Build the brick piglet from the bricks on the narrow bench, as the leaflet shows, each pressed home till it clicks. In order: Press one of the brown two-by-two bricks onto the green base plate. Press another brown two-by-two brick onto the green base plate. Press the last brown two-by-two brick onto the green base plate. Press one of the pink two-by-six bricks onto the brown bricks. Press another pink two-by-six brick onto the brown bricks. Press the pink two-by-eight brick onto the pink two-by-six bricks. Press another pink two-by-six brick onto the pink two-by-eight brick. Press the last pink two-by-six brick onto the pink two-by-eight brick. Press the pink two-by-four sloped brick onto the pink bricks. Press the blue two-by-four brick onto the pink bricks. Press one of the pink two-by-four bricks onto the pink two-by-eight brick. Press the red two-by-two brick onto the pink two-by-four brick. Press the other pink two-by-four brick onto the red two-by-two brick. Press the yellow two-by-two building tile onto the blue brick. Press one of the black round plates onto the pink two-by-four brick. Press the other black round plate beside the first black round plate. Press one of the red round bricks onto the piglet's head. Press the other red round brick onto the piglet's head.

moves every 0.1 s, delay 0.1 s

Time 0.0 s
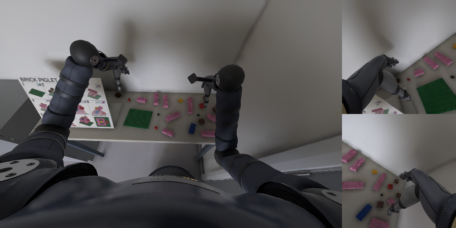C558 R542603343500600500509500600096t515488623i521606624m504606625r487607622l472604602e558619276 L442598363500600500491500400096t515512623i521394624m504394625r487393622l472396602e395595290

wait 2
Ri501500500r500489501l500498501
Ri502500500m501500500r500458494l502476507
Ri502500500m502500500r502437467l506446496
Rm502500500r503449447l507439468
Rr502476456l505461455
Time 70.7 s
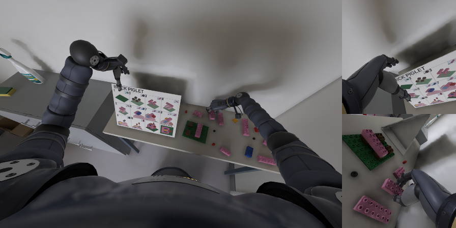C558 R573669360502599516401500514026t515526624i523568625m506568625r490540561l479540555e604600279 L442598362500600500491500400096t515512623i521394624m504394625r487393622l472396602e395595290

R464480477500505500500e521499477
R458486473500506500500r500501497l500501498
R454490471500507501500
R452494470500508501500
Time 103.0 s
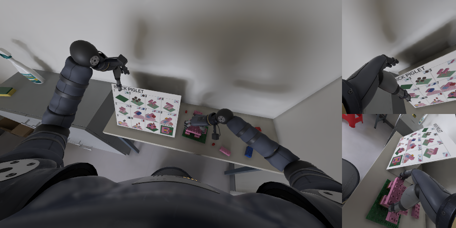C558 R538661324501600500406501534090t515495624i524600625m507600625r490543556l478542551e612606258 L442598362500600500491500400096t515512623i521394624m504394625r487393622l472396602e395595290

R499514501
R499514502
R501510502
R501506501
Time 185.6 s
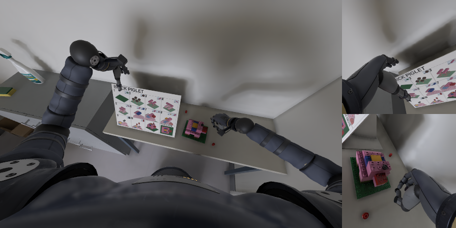C558 R566659330501600500455500589000t517535607i519554609m506545563r490542556l478542551e627591250 L442598362500600500491500400096t515512623i521394624m504394625r487393622l472396602e395595290

R461486495500485501500
R467494495500488500500
R475499496500491500500
R486501497
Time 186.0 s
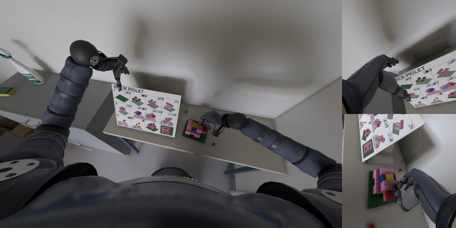C558 R551654327501600500438500578000t517535607i519554609m506545563r490542556l478542551e623594255 L442598362500600500491500400096t515512623i521394624m504394625r487393622l472396602e395595290

R496501499
hold
hold
R500500500
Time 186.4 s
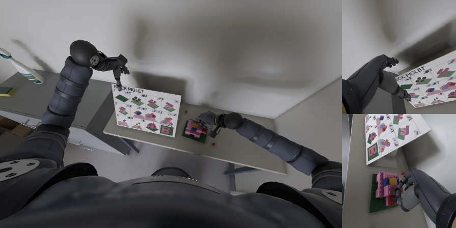C558 R548654327500600500436500577000t517535607i519554609m506545563r490542556l478542551e623594256 L442598362500600500491500400096t515512623i521394624m504394625r487393622l472396602e395595290

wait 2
R500504500
R500508499
R500507499
R500504500
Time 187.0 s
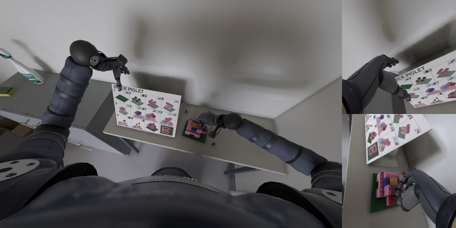C558 R548657327500600500436500577000t517535607i519554609m506545563r490542556l478542551e622595255 L442598362500600500491500400096t515512623i521394624m504394625r487393622l472396602e395595290

R501502501
R501501502
R501501501
R500502500
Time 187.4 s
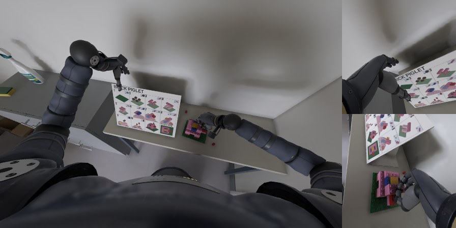C558 R549657327500600500436500577000t517535607i519554609m506545563r490542556l478542551e622595255 L442598362500600500491500400096t515512623i521394624m504394625r487393622l472396602e395595290

R500503500
hold
R500502500
hold
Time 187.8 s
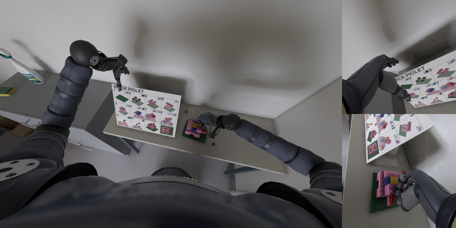C558 R549658328500600500436500577000t517535606i519554609m506545563r490542556l478542551e622596256 L442598362500600500491500400096t515512623i521394624m504394625r487393622l472396602e395595290

hold
R500501500t500503499i501497498
R500500500t500500501i500499500
Rt500498500i500502500
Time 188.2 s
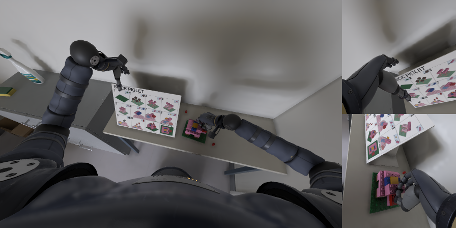C558 R549658328500600500436500577000t517535607i519554609m506545563r490542556l478542551e622596256 L442598362500600500491500400096t515512623i521394624m504394625r487393622l472396602e395595290

Rt500497500i499503500
Rt500495500i499505500
R500499500t500497500i499507500m500499505r500498503l501498502
R500495500t500499500m500498507r500498506l500498505
R500492500t500504500i501494499m500499511r500499509l500498508
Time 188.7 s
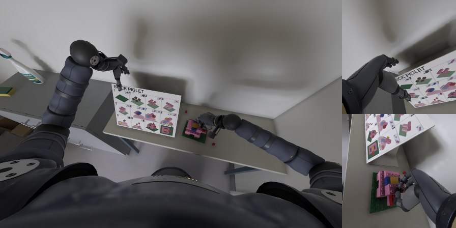C558 R548658327500600500436500577007t517531606i518561609m506544565r490541558l479540552e622595256 L442598362500600500491500400096t515512623i521394624m504394625r487393622l472396602e395595290

R501494499t500505500i501494499r500500507
Rt500505500i501494499l501500504
Ri500495500
R500500500t500502500i500495500
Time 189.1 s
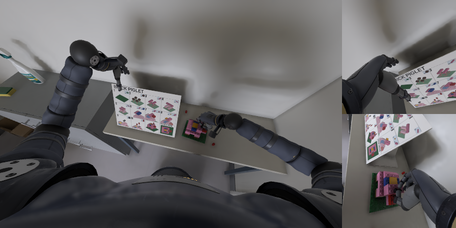C558 R549656327501600500436500577000t517536607i519555608m506543574r490540566l479539559e623595255 L442598362500600500491500400096t515512623i521394624m504394625r487393622l472396602e395595290

R500503500t500502500
R500505500t500503500
R500505499t500504500
R500504500t500505500
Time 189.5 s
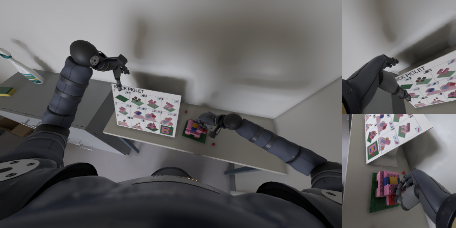C558 R549657327500600500436500577000t517538607i519552608m506543574r490540566l479539560e622595255 L442598362500600500491500400096t515512623i521394624m504394625r487393622l472396602e395595290

R500504500t500500499i500499499
R500504499t501502498i501496498m500500499r500500499l500500499
R501505499499500500500t501504497i501494496m500500497r500500497l500500497
R501505500t501506497i501493496
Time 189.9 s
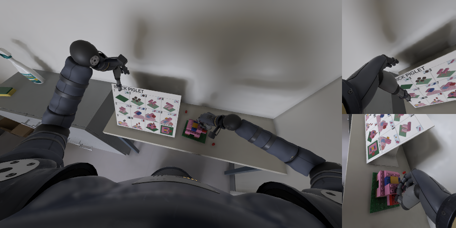C558 R549658327500600500436500577000t517540606i519551607m507544574r490540566l479539559e622596255 L442598362500600500491500400096t515512623i521394624m504394625r487393622l472396602e395595290

Ri501494497m500500497r500500497l501500497
R501503499500500500500m500500497r500500497l501501498
Rm500500497l501501498
Rm500500497r500500497l500500498
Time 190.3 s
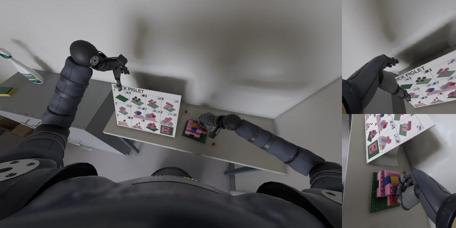C558 R549658327500600500436500577000t517540605i519550607m507544569r490540561l479540555e622596255 L442598362500600500491500400096t515512623i521394624m504394625r487393622l472396602e395595290

R500502499m500500497l500500498
R500495499m500500497r500501497l500500498
R500487500m500500497l500501498e505492503
R500481501m500500497r500501498l500501498
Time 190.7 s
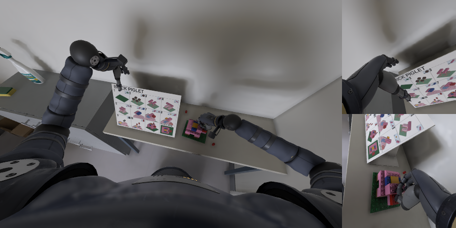C558 R549656327500600500436500577000t517540606i519550607m507544566r490541558l479540553e623594256 L442598362500600500491500400096t515512623i521394624m504394625r487393622l472396602e395595290

R500480500r499501498
R500488500m500501498l500501499
R500495500r499501499l500501499
Rr500502499
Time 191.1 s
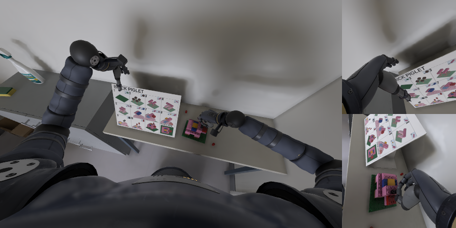C558 R549651327500600500436500577000t517540606i519550607m507545563r490542556l478542551e624592257 L442598362500600500491500400096t515512623i521394624m504394625r487393622l472396602e395595290

hold
Rt501504499i501497499m500501499r500501499l500500499
Rt501500504i499503506m500499503
Rt501489513i497521517m499497520r500499501
Rt498465519i501539519m498520553r500500503l501499502
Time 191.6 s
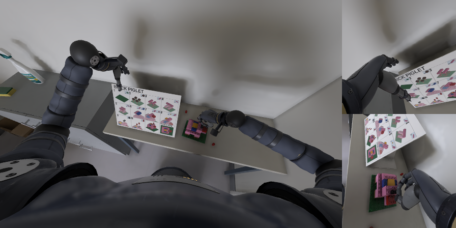C558 R549651327500600500436500577000t518539609i519552611m507544564r490543555l478542550e624592257 L442598362500600500491500400096t515512623i521394624m504394625r487393622l472396602e395595290

Rt496456513i504548509m499554557r500498507l501498505
Rt498461503i503532500m499557538l501497506
Rt499479498i504514498m501538511l500499504
R500500500t500491498i503506498m501517500r500500502
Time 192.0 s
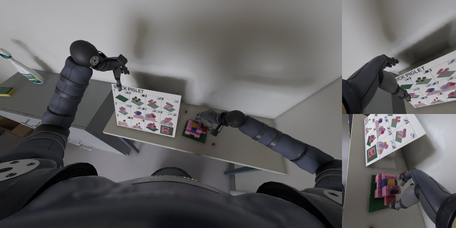C558 R549651327500600500436500577089t515494624i521602625m505593625r490541562l479539555e624592256 L442598362500600500491500400096t515512623i521394624m504394625r487393622l472396602e395595290

Rt500497499m501510500r500500502l500500502
Rr500500502
Rr500500502
R500499500l501500502
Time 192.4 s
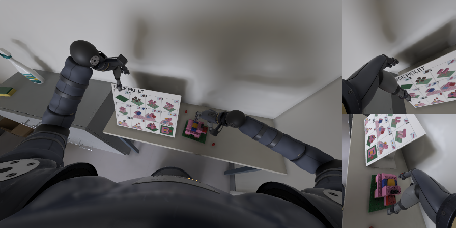C558 R549651327500600500436500577096t515488623i524602626m506606625r490541564l478539558e624592256 L442598362500600500491500400096t515512623i521394624m504394625r487393622l472396602e395595290

R500493500r500499501
R499487502t500510502i500499500m500496500r500499501
R495484512500498500500t500517502i500491500m500488500
R489486523500496500500t500516501m500488500
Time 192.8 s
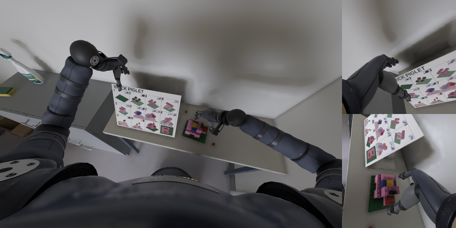C558 R548647328500600500436500577093t515493624i523599626m506604625r490540566l479539559e624591259 L442598362500600500491500400096t515512623i521394624m504394625r487393622l472396602e395595290

R485496535500494500500t500511500m500488500
R482507542500493500500t500510500i500493499m500488500
R481516546500492500500t500514500i500490500m500488500
R480523546500491500500t500513500i500490500m500488500
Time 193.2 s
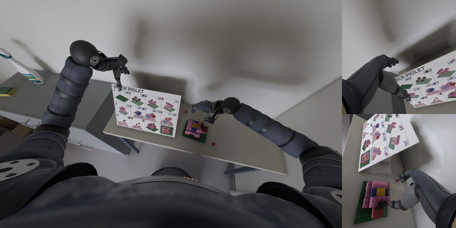C558 R541648346500600499428500569058t515512625i523587626m506585625r490540566l479539559e614595273 L442598362500600500491500400096t515512623i521394624m504394625r487393622l472396602e395595290

R481529544500490500500t500510500i500489500m500488500
R483534541501490500500t500508500i500489500m500488500
R486535534501491500500t500502500i500488500m500495500
R489534526501492500500t500503500i500494500m500495500
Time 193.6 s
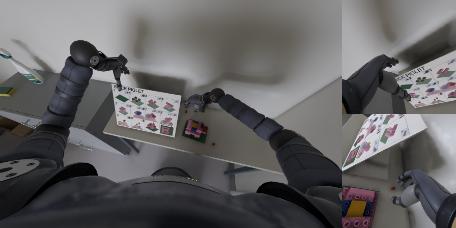C558 R534660362500600499420501559035t515523625i523575626m506572625r490540566l479539559e597599287 L442598362500600500491500400096t515512623i521394624m504394625r487393622l472396602e395595290

R492530518501493500500t500501499i500498499m500498499
R495524512501495500500t500506499i500498499m500496499r500500499l500500499
R498513506t500501500m500499500r500500501l500500501
R500504502t500504499i500496500m500498500r500500499l500500499
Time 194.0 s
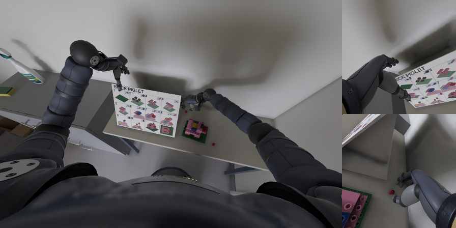C558 R531672369500600499414500552027t515527624i523569625m506568625r490540566l479539559e586601292 L442598362500600500491500400096t515512623i521394624m504394625r487393622l472396602e395595289

Rt500499500i500499500m501500500r500500501l500500501
hold
hold
hold
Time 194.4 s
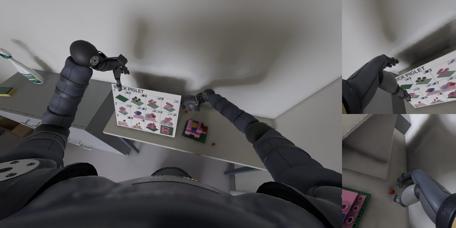C558 R531672370500600500415500552027t515526624i523568625m507568625r490540566l478539560e586601292 L442598362500600500491500400096t515512623i521394624m504394625r487393622l472396602e395595290

R500508499
R500515499t500502500i500498500m500498500
R499517500i500499500m499499500r500500499l500500499
R499515500i500499500m500498500
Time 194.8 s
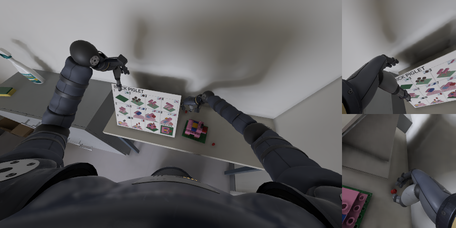C558 R530677370500600500415500552024t515527624i523567625m506567625r490540566l478539560e583602292 L442598362500600500491500400096t515512623i521394624m504394625r487393622l472396602e395595290

R500511500t500503500i500497500m500496500
R500506500
Rt499503500i500497500m500496500
Rt499503500i500497500m500496500r500500501
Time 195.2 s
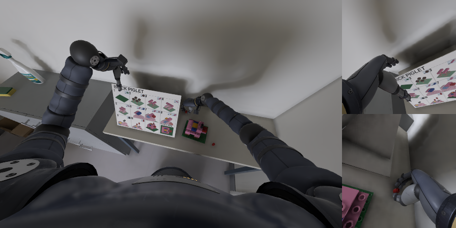C558 R530680370500600500415500552018t515530624i523564625m507563625r490540566l478539559e581603292 L442598362500600500491500400096t515512623i521394624m504394625r487393622l472396602e395595290

Ri500497500m500496500
Rt500503500i500496500m500496500
Rt500503500i500496500m500496500
Rt500503500i500496500m500496500
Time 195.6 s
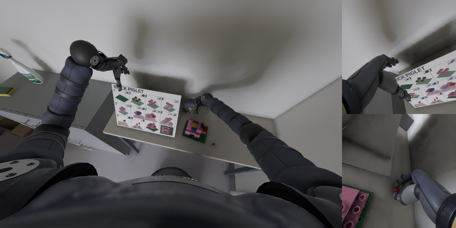C558 R530680370500600500415500552011t515533624i524560625m507559625r490540566l478539559e581603292 L442598362500600500491500400096t515512623i521394624m504394625r487393622l472396602e395595290

Rt500498500i500496500m500501500
Ri500496500
Ri500496500
Rt500503500i500500499m500499500
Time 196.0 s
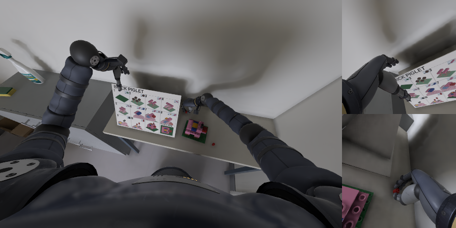C558 R530680370500600500415500552012t515530624i524556625m507560625r490540566l478539559e581603292 L442598362500600500491500400096t515512623i521394624m504394625r487393622l472396602e395595290

Rt501508499i499499499m500496499r500500498l501500499
Rt501508498r500500497l501500497
Ri499497499
Rt501507498i499495498m499496498r500500497l501500497
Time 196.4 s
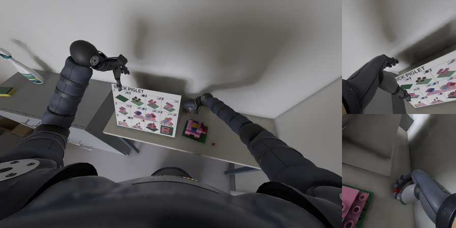C558 R530680370500600500415500552009t515533624i523557625m507559625r490540564l479539557e581603292 L442598362500600500491500400096t515512623i521394624m504394625r487393622l472396602e395595290

Rt501508498i499494498m499495498r500500497
Rr500500497l501501498
Rr500500497l500500498
R500499500l500500498
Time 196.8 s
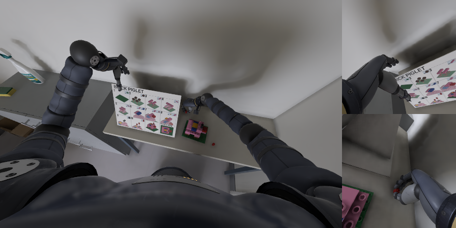C558 R530680370500600500415500552008t515533624i523555625m506557625r490540560l479540554e581603292 L442598362500600500491500400096t515512623i521394624m504394625r487393622l472396602e395595290

R500492500t500509498i499496499r500501497l500500498
R500483499
R501475497500499500500
R504470493500498500500r500501498l500501499e524490498
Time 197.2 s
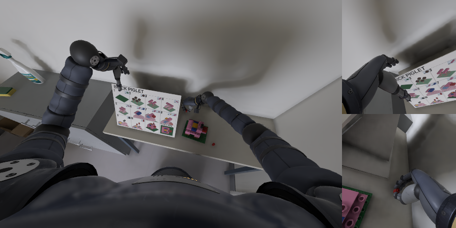C558 R531673369500600500414500552008t515533624i523556625m506558625r490541558l479540552e585602291 L442598362500600500491500400096t515512623i521394624m504394625r487393622l472396602e395595290

R507466488500497501500
R510464481500495501500
R513465473501495501500t501511497i499494498m500495498r499501499l500501499
R517469466501494500500t501512496
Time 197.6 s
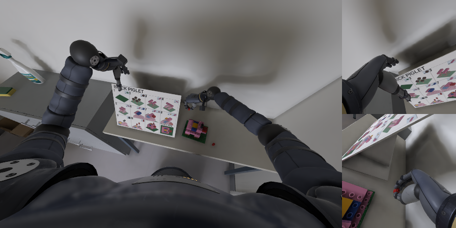C558 R535657359499600502411499546008t515534624i523556625m506558625r490542556l478541551e600597286 L442598362500600500491500400096t515512623i521394624m504394625r487393622l472396602e395595289

R520475461500494500500t501513495m500494497r499502499
R521481459500494501500t501514495i499492497m500492497
R520489460500494501500
R517495464500495501500
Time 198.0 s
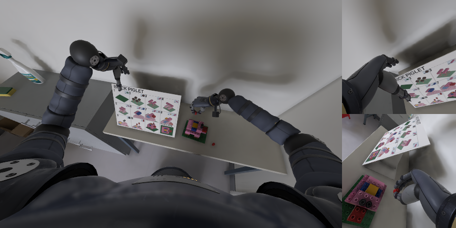C558 R543650344499600503408498538007t515534624i524555625m507558625r490543556l478541551e615593274 L442598362500600500491500400096t515512623i521394624m504394625r487393622l472396602e395595290

R514500472500496501500
R511503479500497500500
R506503488t500509498i499495499m499494498
hold
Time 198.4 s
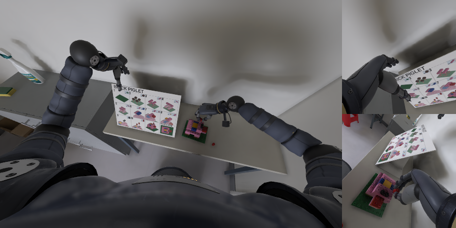C558 R548650335499600503406498534007t515534624i524555625m507558625r490543556l478541551e621591267 L442598362500600500491500400096t515512623i521394624m504394625r487393622l472396602e395595290

R500500500499500500500
Ri499496498
hold
hold
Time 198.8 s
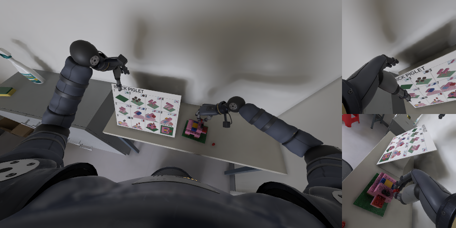C558 R548650335499600502406498534007t514533624i524554625m506557626r490543556l478541551e621591267 L442598362500600500491500400096t515512623i521394624m504394625r487393622l472396602e395595290

R499502501
R498504502
R498505501
R499505500
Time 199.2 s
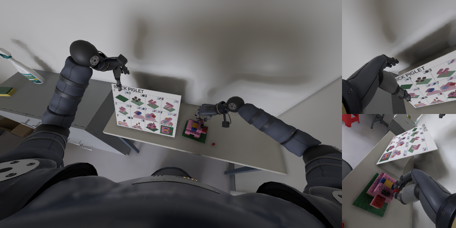C558 R547652335499600502406498534007t514533624i524554625m506557626r490543556l478541551e620592267 L442598362500600500491500400096t515512623i521394624m504394625r487393622l472396602e395595290

R500505500
R501504500
R500503499
R500503499
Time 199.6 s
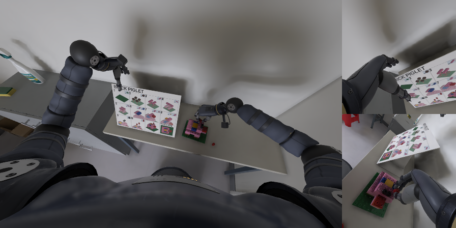C558 R547653336498600502406498534007t514533624i524554625m506557626r490543556l478541551e620592267 L442598362500600500491500400096t515512623i521394624m504394625r487393622l472396602e395595290

Rt501512497m500494497
Rt502513496i499495498m500493496
Rt502514495m500492496
R500503500
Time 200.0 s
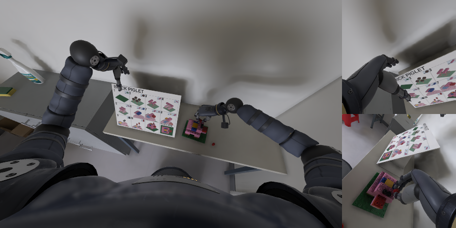C558 R547653336498600503406498534006t514534624i524554625m506557625r490543556l478541551e619592267 L442598362500600500491500400096t515512623i521394624m504394625r487393622l472396602e395595290

Ri498495498
hold
R501502498
hold
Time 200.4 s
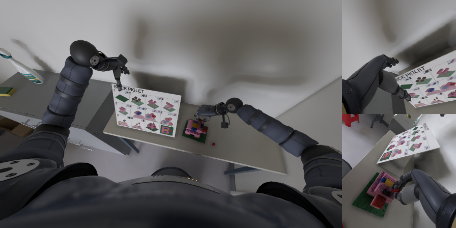C558 R547653336498600503406498534007t514534624i523554625m506557625r490543556l478541551e620592267 L442598362500600500491500400096t515512623i521394624m504394625r487393622l472396602e395595290

R501502498500500500500
R501502497
hold
hold
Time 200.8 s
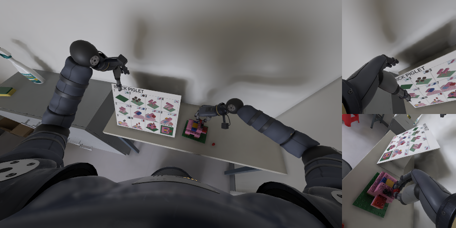C558 R547654335498600503406498534007t514534624i523554625m506557625r490543556l478541551e620592267 L442598362500600500491500400096t515512623i521394624m504394625r487393622l472396602e395595290

Rt501513497i499495499m499493497
Rt502514496i499495498m499492496
Ri499494498
R500501501
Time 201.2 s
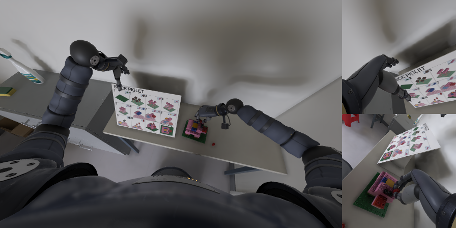C558 R548654335498600503406498534006t514534624i524554625m506557625r490543556l478541551e620592267 L442598362500600500491500400096t515512623i521394624m504394625r487393622l472396602e395595290

R499501502
R499501503
R499501503
hold
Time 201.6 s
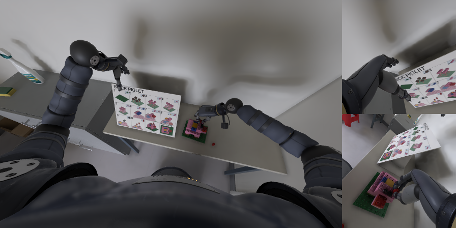C558 R547654336499600502406498534006t515534624i524554625m506557625r490543556l478541551e619592268 L442598362500600500491500400096t515512623i521394624m504394625r487393622l472396602e395595290

hold
hold
R499501501
R499501502
R498500503
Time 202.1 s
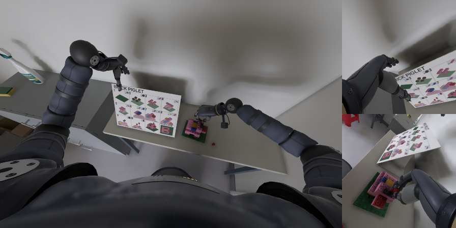C558 R547654336499600502406498534006t515534624i524554625m506557625r490543556l478541551e619593268 L442598362500600500491500400096t515512623i521394624m504394625r487393622l472396602e395595290

R498500503
Rt500512496i499496498m500493497e500498503
R501500502t500510497i499497499m500494498
R500500501
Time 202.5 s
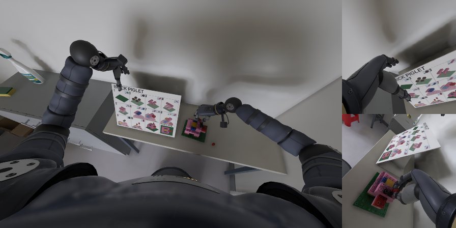C558 R547654337499600502406498534007t515534624i524555625m506557625r490543556l478541551e619592269 L442598362500600500491500400096t515512623i521394624m504394625r487393622l472396602e395595290

R499500500i499496499m500494497
R499500498
hold
R501500498
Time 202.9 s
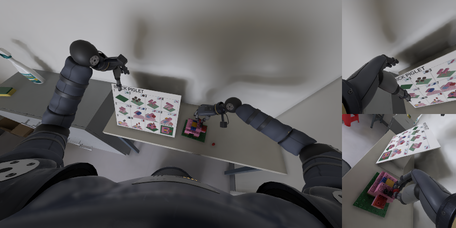C558 R546654336498600502406498534007t514534624i524555625m506558625r490543556l478541551e619592268 L442598362500600500491500400096t515512623i521394624m504394625r487393622l472396602e395595290

hold
R502500500
R502500501
R501500502
